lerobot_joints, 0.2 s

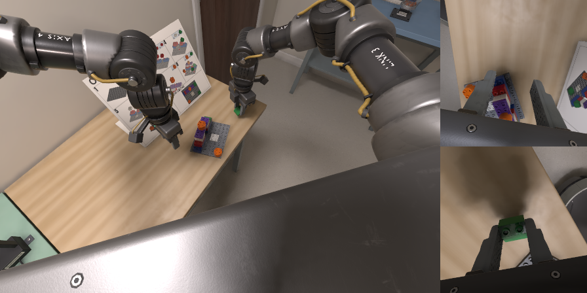R joints 88 19 -126 73 -55 9 40, 591 -236 47, 0 0 -100, -96 -29 0, 30. L joints 97 6 -110 106 -69 2 129, 448 52 160, 0 1 -100, 87 50 0, 46. Torso joints 865. Camera 113 -17 682, 46 -13 -88, -27 -96 0
{"right_j1.pos": 88.2, "right_j2.pos": 19.2, "right_j3.pos": -125.6, "right_j4.pos": 72.5, "right_j5.pos": -54.6, "right_j6.pos": 8.7, "right_j7.pos": 39.9, "right_grip.pos": 28, "left_j1.pos": 97.3, "left_j2.pos": 5.8, "left_j3.pos": -110.4, "left_j4.pos": 106.0, "left_j5.pos": -69.4, "left_j6.pos": 1.9, "left_j7.pos": 129.0, "left_grip.pos": 42, "t1.pos": 865.1}

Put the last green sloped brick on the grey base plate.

{"right_j1.pos": 89.0, "right_j2.pos": 18.6, "right_j3.pos": -127.0, "right_j4.pos": 74.0, "right_j5.pos": -53.6, "right_j6.pos": 8.8, "right_j7.pos": 31.3, "right_grip.pos": 0, "left_j1.pos": 97.3, "left_j2.pos": 5.8, "left_j3.pos": -110.5, "left_j4.pos": 106.0, "left_j5.pos": -69.4, "left_j6.pos": 1.8, "left_j7.pos": 129.0, "left_grip.pos": 42, "t1.pos": 865.2}
